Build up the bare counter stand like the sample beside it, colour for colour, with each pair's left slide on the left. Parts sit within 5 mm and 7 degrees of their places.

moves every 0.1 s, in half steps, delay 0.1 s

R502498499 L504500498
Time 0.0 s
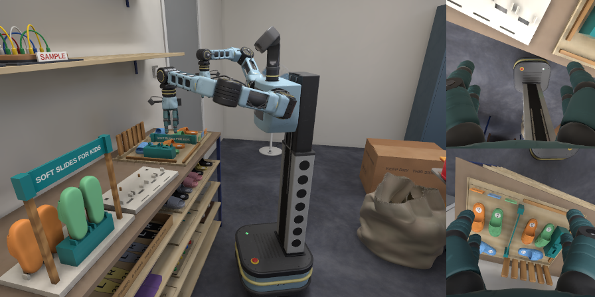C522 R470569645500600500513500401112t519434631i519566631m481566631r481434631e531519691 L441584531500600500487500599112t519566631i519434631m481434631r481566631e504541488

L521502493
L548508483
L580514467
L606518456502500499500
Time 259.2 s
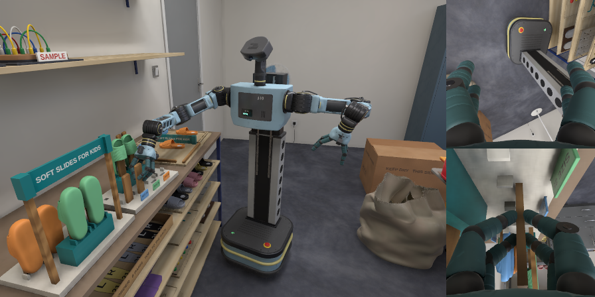C522 R412628491483579441595498470003t518490629i519509630m481510631r481491631e438590599 L615615522474592529415464538112t519566631i519434631m481434631r481566631e664577573

R499520503
R499520503
R499520503
R499522503
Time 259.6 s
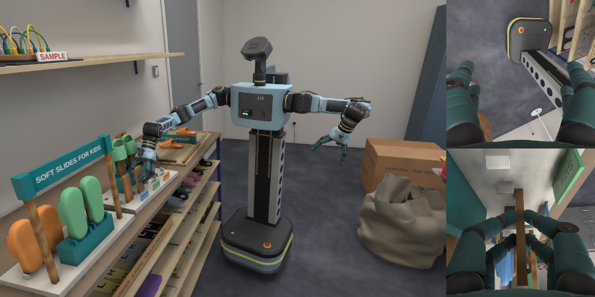C522 R412630491483579440595498470003t518490629i519509630m481510631r481491631e438591599 L615615522474592529415464538112t519566631i519434631m481434631r481566631e664577573

R499528503
R499532503
R498536501
hold
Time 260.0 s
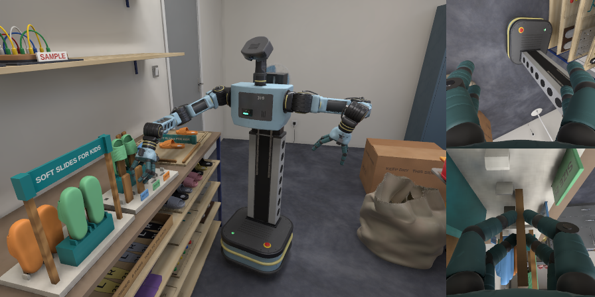C522 R412630491483578440595498470003t518490629i519509630m481510631r481491631e439591598 L615615523474592529415464538112t519566631i519434631m481434631r481566631e664577573

hold
R496536502
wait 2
R496526502
R496518502
R496508502
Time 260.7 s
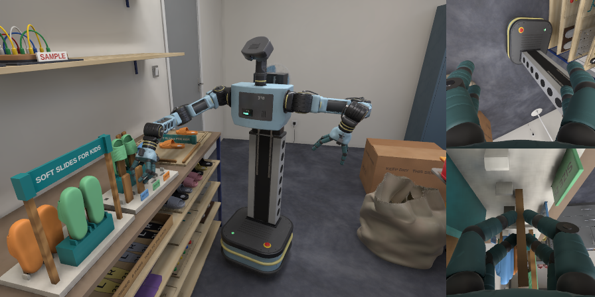C522 R412630491483578439595498470003t518490629i519509630m481510631r481491631e439591598 L615615523474592529415464538112t519566631i519434631m481434631r481566631e664577573

R498500501
R498490501
R499482503
R499474503
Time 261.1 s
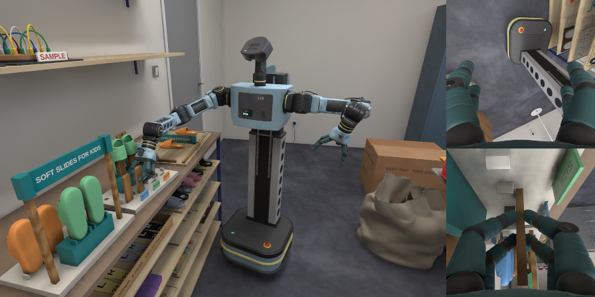C522 R412630491483579441595498470003t518490629i519509630m481510631r481491631e438591598 L615615522474592529415464538112t519566631i519434631m481434631r481566631e664577573

R500466504
hold
R502484504
hold
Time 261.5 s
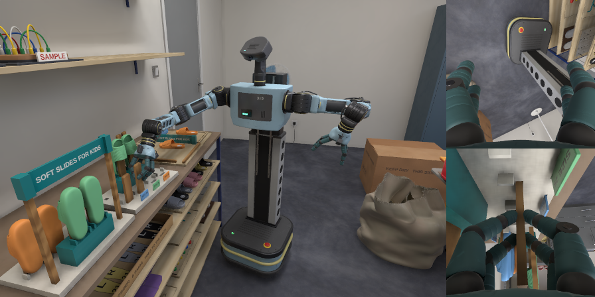C522 R412626491484579441595497470003t518490629i519509630m481510631r481491631e438589599 L615615522474592529415464538112t519566631i519434631m481434631r481566631e664577574

hold
hold
hold
R499498503
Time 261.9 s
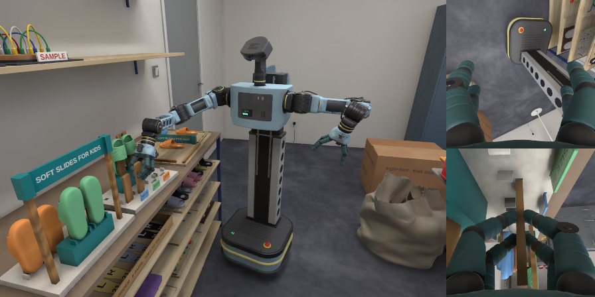C522 R412626491484579441595497470003t518490629i519509630m481510631r481491631e438589598 L615615522474592529415464538112t519566631i519434631m481434631r481566631e664577574

R498496501498502501500
R498498501
R498504501
R499510503497500499500
R499512503
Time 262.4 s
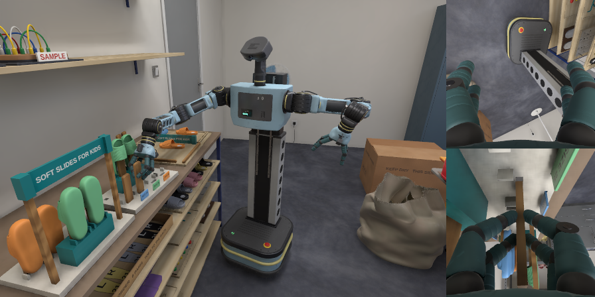C522 R411626491483578440595498469003t518490629i519509630m481510631r481491631e438589598 L615615522474592529415464538112t519566631i519434631m481434631r481566631e664577574

R499514503
R499514503500500500500
R499518503
R498522501
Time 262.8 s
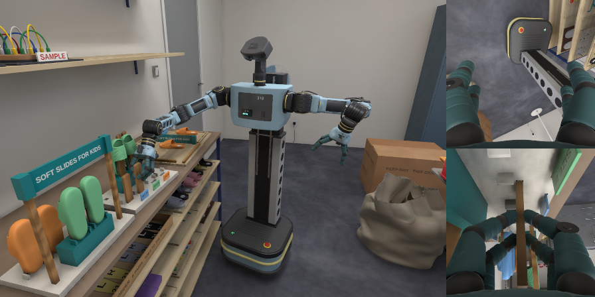C522 R411627491483578440595497469003t518490629i519509630m481510631r481491631e438590599 L615615523474592529415464538112t519566631i519434631m481434631r481566631e664577573

R498524501
R498520501
R499518503
R498520501
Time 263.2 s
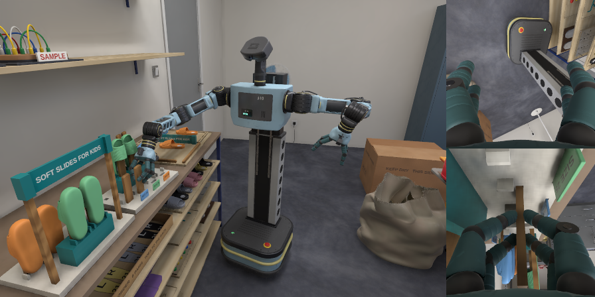C522 R411630491483578440595497469003t518490629i519509630m481510631r481491631e438591599 L615615522474592529415464538112t519566631i519434631m481434631r481566631e664577573

hold
R498516501
hold
R498516501
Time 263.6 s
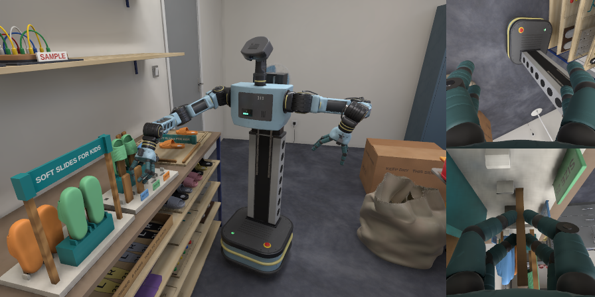C522 R412630491483578440595497469003t518490629i519509630m481510631r481491631e439591598 L615615523474592529415464538112t519566631i519434631m481434631r481566631e664577573

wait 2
R498508501500500500500
R499504503t500519490i500469480m500468479r500532479
R499502503t500507497i500489495m500488495r500512495
Rt500499500i500501500m500501500r500499500
Rt500497500i500503500m500503500r500497500
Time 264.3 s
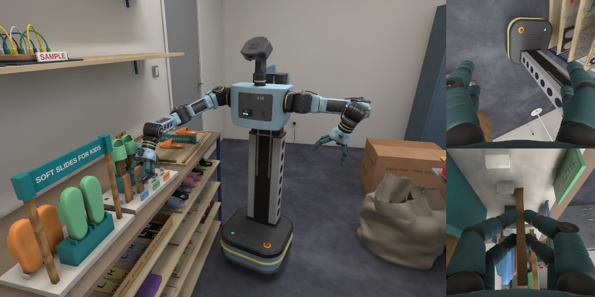C522 R412630491483578440595498469004t518489629i519510631m481511631r481490631e438591599 L615615522474592529415464538112t519566631i519434631m481434631r481566631e664577573

Rt500495500i500504500m500504500r500495500
hold
Rt500498500
Rt500499501i500504500m500503500r500496500
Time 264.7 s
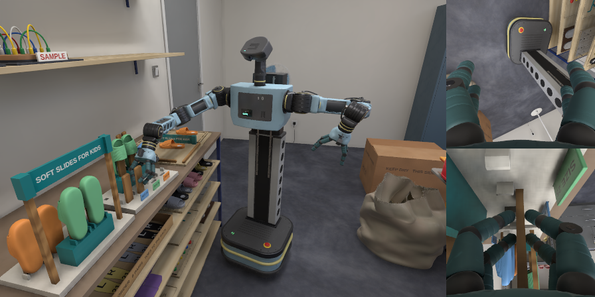C522 R412631491483578440595497469012t518485629i519513631m481514631r481486631e438591599 L615615522474592529415464538112t519566631i519434631m481434631r481566631e664577573

R500494504t500499501m500503500
R504480516t500498501
R507462530
R512446543
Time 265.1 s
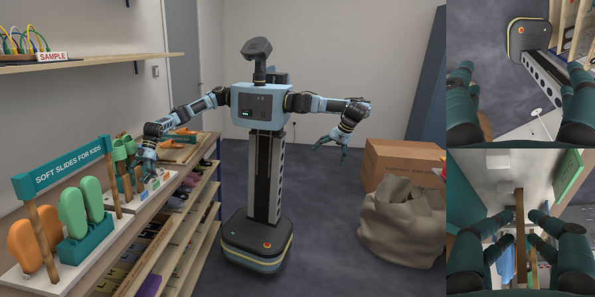C522 R412628493483578440595498469018t518483630i519517631m481517631r481482631e437591601 L615615522474592529415464538112t519566631i519434631m481434631r481566631e664577574

R515438551t500499501i500501501m500501500r500499500e466482551
R526426556
R538416561t500499500i500501500
R552408570500498500500
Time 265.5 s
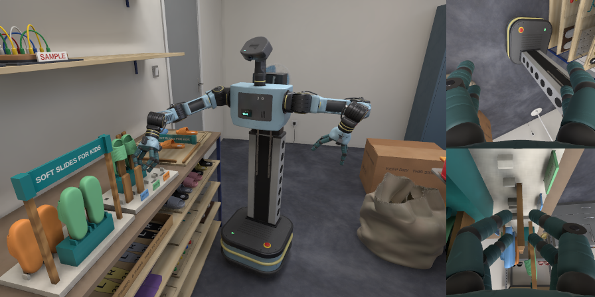C522 R416617501482577439595498469020t518482631i519518631m481518631r481482631e431588610 L615615522474592529415464538112t519566631i519434631m481434631r481566631e664577573

R559410582
R544422601502496499500
R523436620502496499500
R498450633502494499500
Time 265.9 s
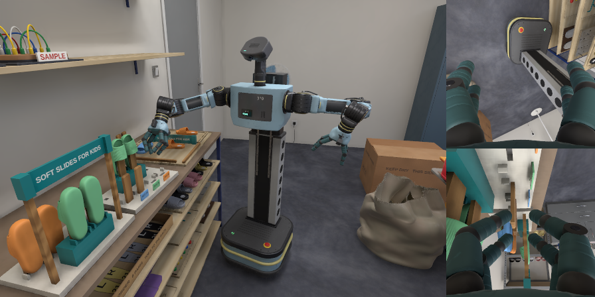C522 R423603516483577439596498471020t518482631i519518631m481518631r481482631e426584623 L615615522474592529415464538112t519566631i519434631m481434631r481566631e664577573

R481462640
R468470641503496501500
R458478639503496501500
R451484639503494501500
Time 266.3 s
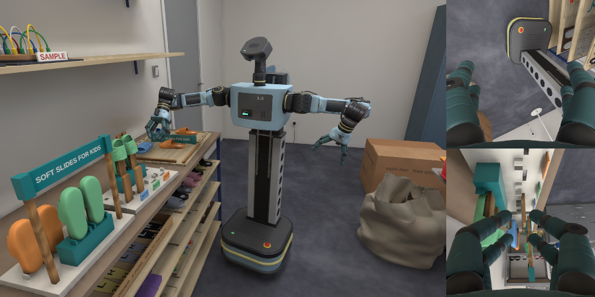C522 R420598536484577439596499472020t518482631i519518631m481518631r481482631e424580640 L615615522474592529415464538112t519566631i519434631m481434631r481566631e664577573

R445488637
R440492636502496499500
R434496634502496499500e561426619
R431500632503496501500e565438601
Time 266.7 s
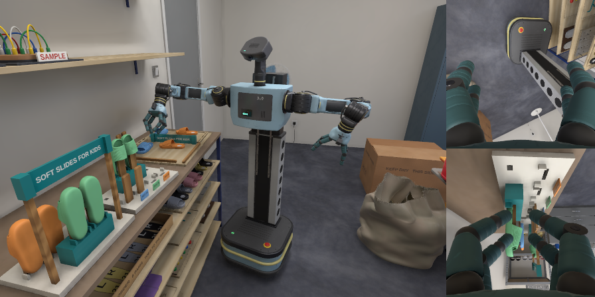C522 R411597558485578439597499475020t518482631i519518631m481518631r481481631e429569664 L615615522474592529415464538112t519566631i519434631m481434631r481566631e664577573

R427504629
R423508626503498501500
R420514624502498499500
R417518619502496499500
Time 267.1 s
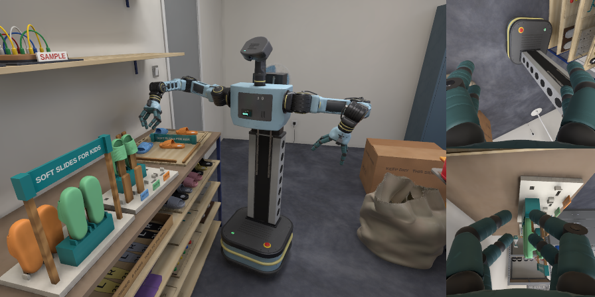C522 R398597579486578439597499477020t518482631i519518631m481518631r481481631e440559680 L615615522474592529415464538112t519566631i519434631m481434631r481566631e664577573

R413522616
R409528609501496502500
R405532605e500518504
R401540598e487526493
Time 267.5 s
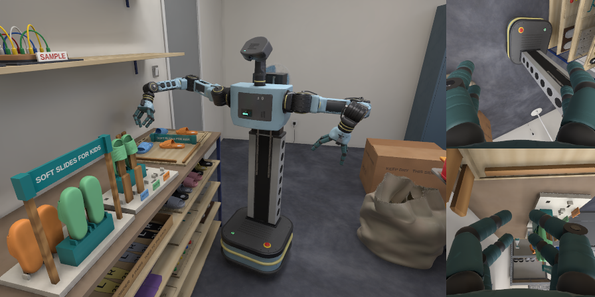C522 R384601598488578439598499479020t518482631i519518631m481518631r481481631e445558685 L615615523474592529415464538112t519566631i519434631m481434631r481566631e664577573

R398548588503498501500
R393558570
R394566552504498503500
R413568520
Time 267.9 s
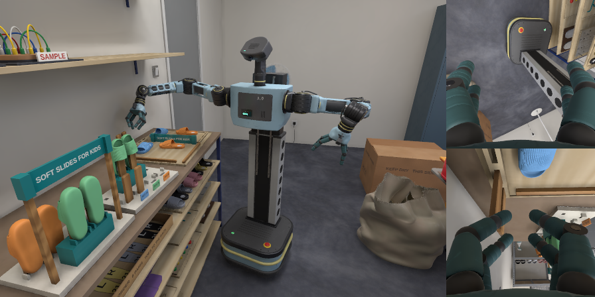C522 R366609612489578439598499481020t518482631i519518631m481518631r481481631e441563683 L615615523474592529415464538112t519566631i519434631m481434631r481566631e664577573

R443564495
R472544486
R489522488
hold
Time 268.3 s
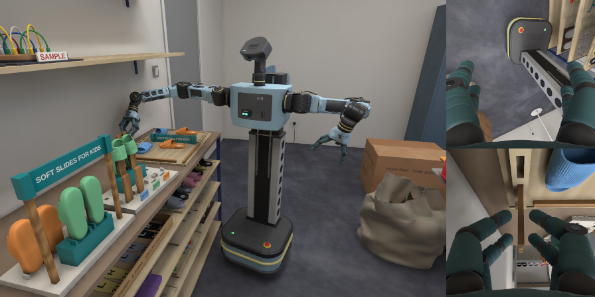C522 R356619613488579439598500481020t518482631i519518631m481518631r481481631e434568673 L614615522474592529415464538112t519566631i519434631m481434631r481566631e664577573

hold
R502500499
hold
hold
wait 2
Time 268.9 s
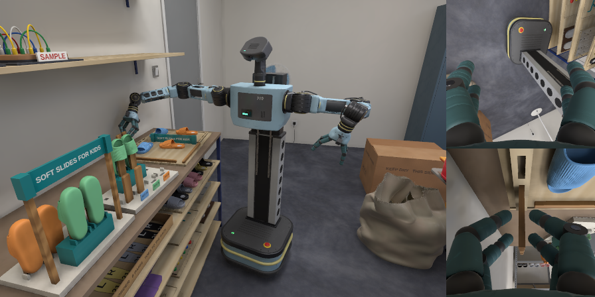C522 R356620612488579440598500481020t518482631i519518631m481518631r481481631e434568673 L615615523474592529415464538112t519566631i519434631m481434631r481566631e664577573

R504498498
hold
hold
R501498502
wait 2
R499514487
R497530474500498500500
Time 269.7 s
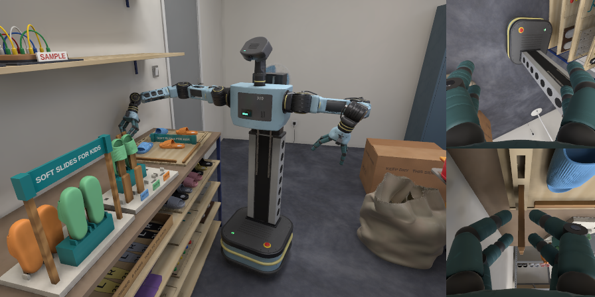C522 R356620612488579440598500481020t518482631i519518631m481518631r481481631e434568673 L615615523474592529415464538112t519566631i519434631m481434631r481566631e664577573

R497542465
R494544464
R495540471
R498532476
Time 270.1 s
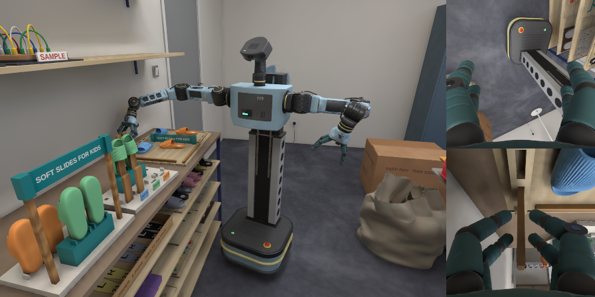C522 R355627606489579440598500482020t518482631i519518631m481518631r481481631e431570669 L615615522474592529415464538112t519566631i519434631m481434631r481566631e664577573

R499518487
R501508493
hold
Rt500504500i500496500m500494500r500506500
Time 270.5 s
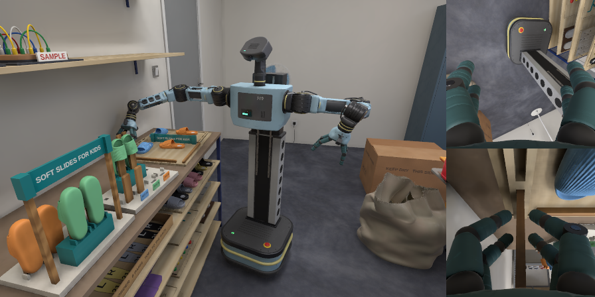C522 R355630604488579440598500481020t518482631i519518631m481518631r481481631e430571667 L615615522474592529415464538112t519566631i519434631m481434631r481566631e664577573

hold
Rt500504500i500496500
Rt500504500i500496500m500494500r500506500
Rt500504500i500496500m500494500r500506500
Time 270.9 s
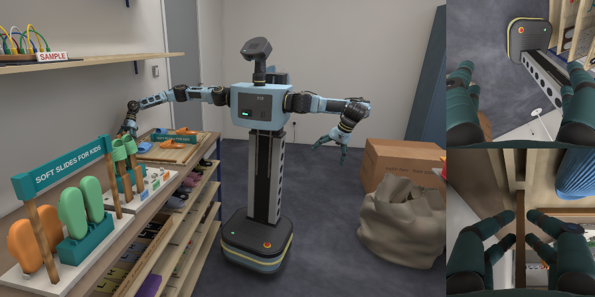C522 R355630604488579440598500481012t518486631i519514631m481513631r481487631e430571667 L615615522474592529415464538112t519566631i519434631m481434631r481566631e664577573

Rt500504500i500496500m500494500r500506500
Rt500504500i500496500m500500499r500500499
Rt500504498i500493497m500490495r500510495
Rt500515492i500476487m500473485r500527485
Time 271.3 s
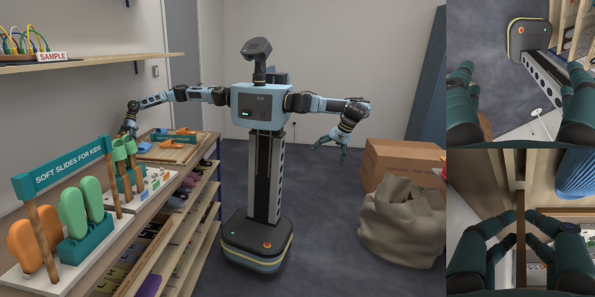C522 R355630604488579440598500481007t518489631i519512631m481512632r481489632e430571667 L615615522474592529415464538112t519566631i519434631m481434631r481566631e664577573

Rt500524485i500464474m500461472r500539472
R503494501t500526483i500461470m500458467r500541468
R503478501t500525484i500462471
R504458500
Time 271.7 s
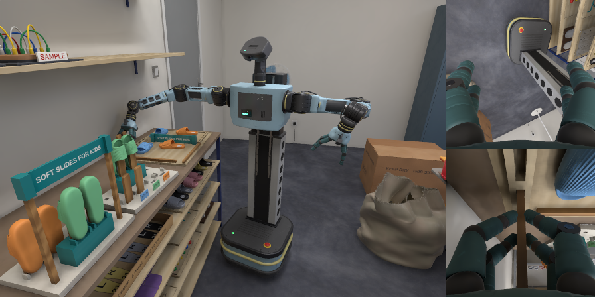C522 R355630604488579440598500481003t518491629i519510630m481510631r481491631e430571667 L615615522474592529415464538112t519566631i519434631m481434631r481566631e664577573

R522438495m500459468
R545430482
R575434461
R594444442
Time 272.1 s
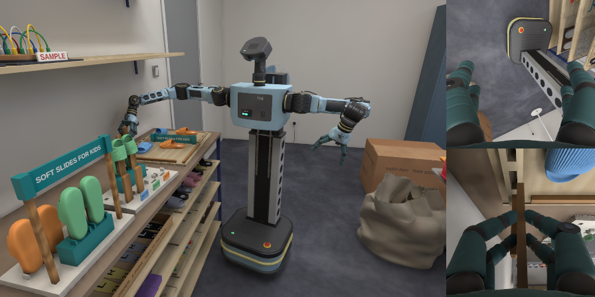C522 R361619601488579440598501481003t518491629i519510630m481510631r481491631e433567672 L615615523474592529415464538112t519566631i519434631m481434631r481566631e664577573

R604456423e523486533
R607464412
R605470404
R602476399
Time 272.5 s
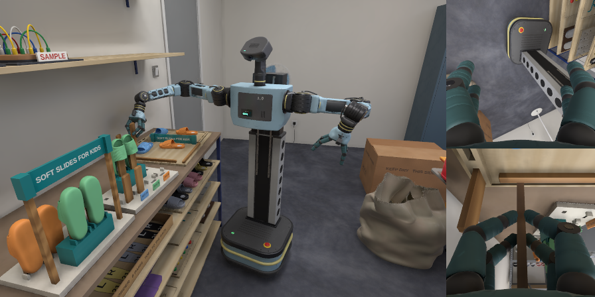C522 R378612588488579440598501481003t518491629i519510630m481510631r481491631e436565677 L615615523474592529415464538112t519566631i519434631m481434631r481566631e664577573

R600482395499500498500
R596484392
R593486392497502499500
R590488389497502499500
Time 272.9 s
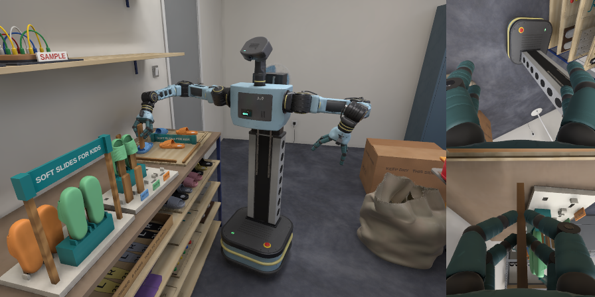C522 R394610570488579440598501480003t518491629i519510630m481510631r481491631e433566672 L615615522474592529415464538112t519566631i519434631m481434631r481566631e664577573

R589490387497504499500
R586494387
R583496386497504499500
R580500383497506499500
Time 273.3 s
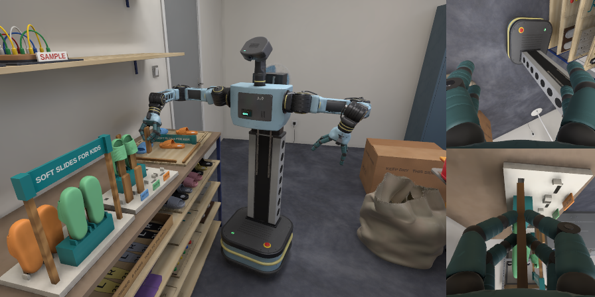C522 R408609551487579440598500478003t518491629i519510630m481510631r481491631e427572659 L615615522474592529415464538112t519566631i519434631m481434631r481566631e664577573

R576502381e476540381
R572506378500506500500e484534374
R564514376500508500500e494530369
R552524378498508501500t500524485
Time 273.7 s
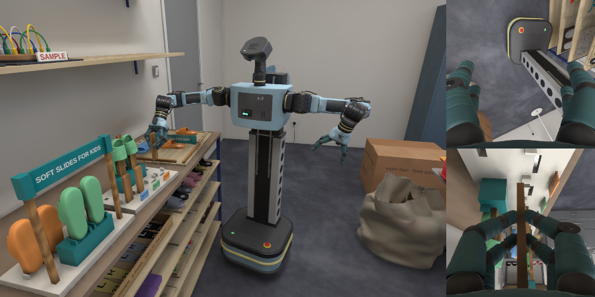C522 R418610533485579441597500475003t518491629i519510630m481510631r481491631e424577644 L615615522474592529415464538112t519566631i519434631m481434631r481566631e664577573

R519542394498508501500
R486556416498508501500
R473568451
R477570479
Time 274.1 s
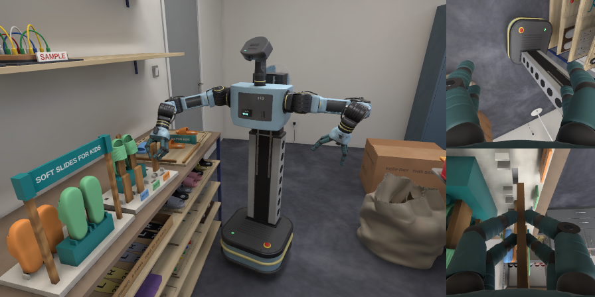C522 R421618514482579441596500471003t518491629i519510630m481510631r481491631e426583623 L615615522474592529415464538112t519566631i519434631m481434631r481566631e664577573

R487552498
hold
R496510505
R497502504
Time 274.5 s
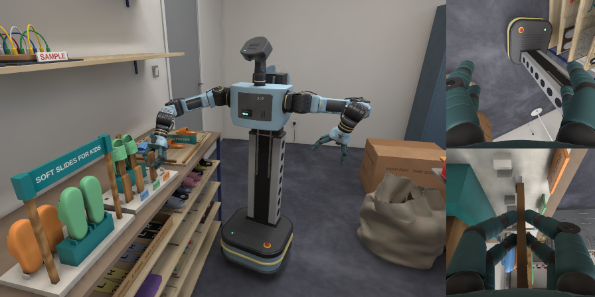C522 R419625514482579441595500470003t518491629i519510630m481510631r481491631e426586622 L615615522474592529415464538112t519566631i519434631m481434631r481566631e664577574

hold
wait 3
R500498504
R498498505
hold
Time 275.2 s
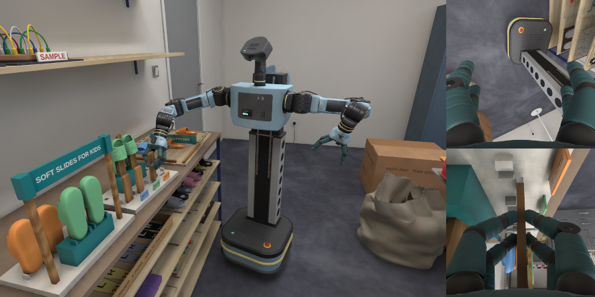C522 R419625514482579441595500470003t518491629i519510630m481510631r481491631e426586623 L615615522474592529415464538112t519566631i519434631m481434631r481566631e664577573

R499498503
Rt500524486i500462470m500459467
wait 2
R498500501
R497504499
R496508497497498499500
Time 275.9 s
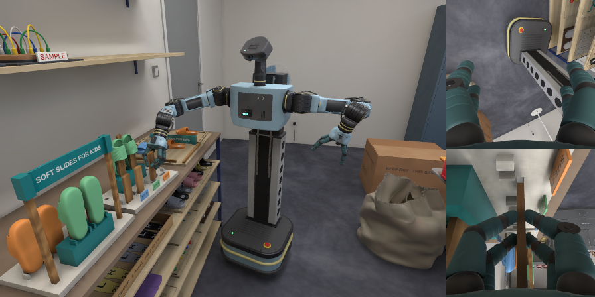C522 R419625514482579441595500470003t518491629i519510630m481510631r481491631e426586623 L615615522474592529415464538112t519566631i519434631m481434631r481566631e664577573

R498512496
R500512500
R501514502
R499514503
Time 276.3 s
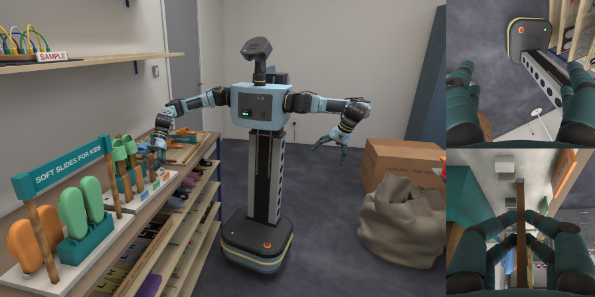C522 R419627513483578440596499471003t518491629i519510630m481510631r481491631e426587623 L615615522474592529415464538112t519566631i519434631m481434631r481566631e664577573

R499514503
R499514503
R498518501
R498522501502500499500
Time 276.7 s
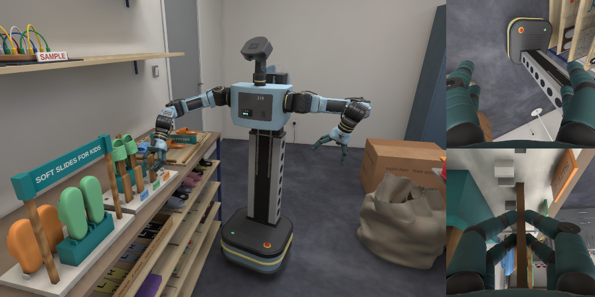C522 R419628513482578440596499471003t518491629i519510630m481510631r481491631e427587623 L615615523474592529415464538112t519566631i519434631m481434631r481566631e664577573

R498524501
R498522501
R498522501
R498520501
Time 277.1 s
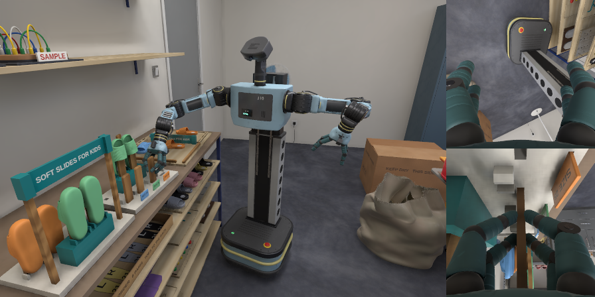C522 R419631513483578440596499471003t518491629i519510630m481510631r481491631e427588623 L615615522474592529415464538112t519566631i519434631m481434631r481566631e664577573

hold
hold
R498514501
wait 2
R498506501500500500500
R501500502t501518491i500469480m500466478r500533479
R501498502t500506498i500488495m500487495r500512495
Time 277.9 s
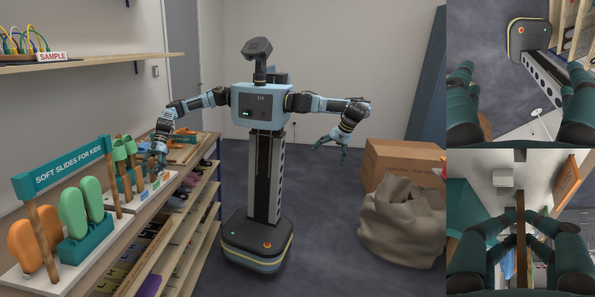C522 R419631513483578440596499471003t518491629i519510630m481510631r481491631e427588623 L615615523474592529415464538112t519566631i519434631m481434631r481566631e664577573

Rt500499500i500501500m500501500r500499500
Rt500497500i500503500m500503500r500497500
Rt500496500i500505500m500505500r500495500
Rt500494500i500506500m500507499r500493499
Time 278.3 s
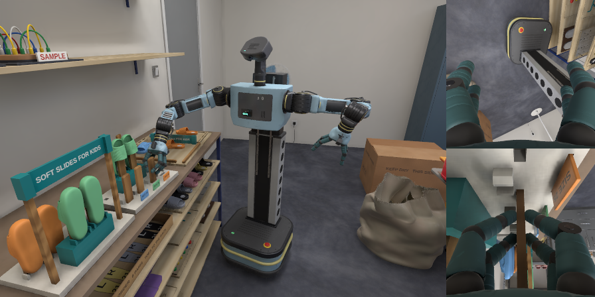C522 R419631513483578440596499471007t518488630i519512630m481512632r481488631e427588623 L615615522474592529415464538112t519566631i519434631m481434631r481566631e664577573

Rt500494500
Rt500496501m500503500r500496500
R500496504m500501500r500499500
R504482516
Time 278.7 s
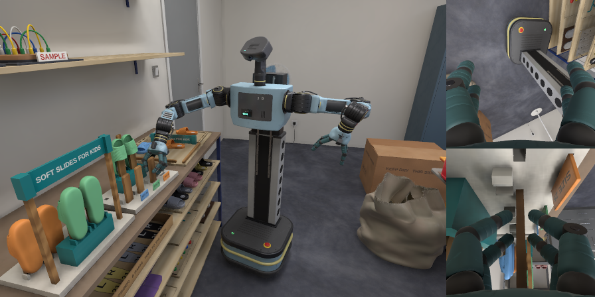C522 R419631513483578440596499471019t518482630i519518631m481518631r481482631e427588623 L615615522474592529415464538112t519566631i519434631m481434631r481566631e664577573

R506464528
R510450540
R513442548
R516430555e488466545
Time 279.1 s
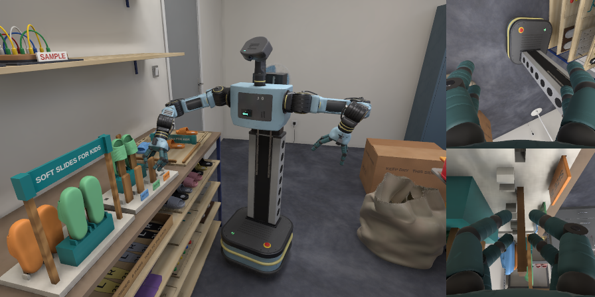C522 R420627517482578440596499471020t518482631i519518631m481518631r481482631e426586627 L615615522474592529415464538112t519566631i519434631m481434631r481566631e664577573

R514416563
R499406573500498500500
R482406583
R460418593502496499500
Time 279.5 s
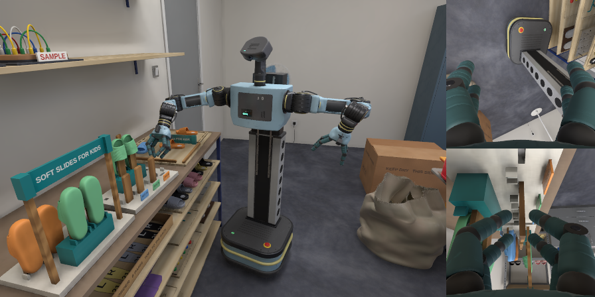C522 R422614526482578440596499471020t518482631i519518631m481518631r481482631e424580635 L615615522474592529415464538112t519566631i519434631m481434631r481566631e664577573

R443432600502494499500
R431448607
R423458609503494501500
R418468609
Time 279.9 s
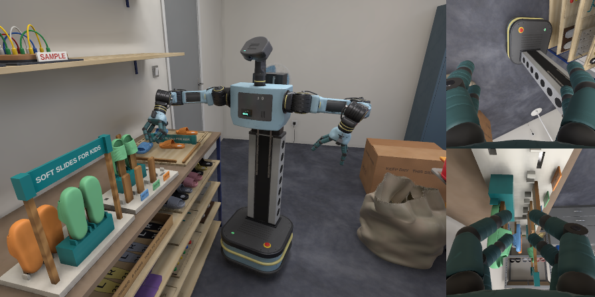C522 R412601544484578439597499474020t518482631i519518631m481518631r481482631e425573655 L615615522474592529415464538112t519566631i519434631m481434631r481566631e664577573

R416474608501494502500
R413482607
R413488607500496500500
R410492606502496499500
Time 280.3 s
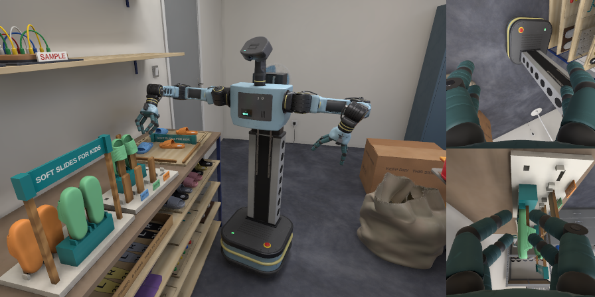C522 R400597560485578439597500477020t518482631i519518631m481518631r481482631e429569665 L615615522474592529415464538112t519566631i519434631m481434631r481566631e664577573

R410498606e523490542
R409504605501496502500
R408510603501496502500
R407516601
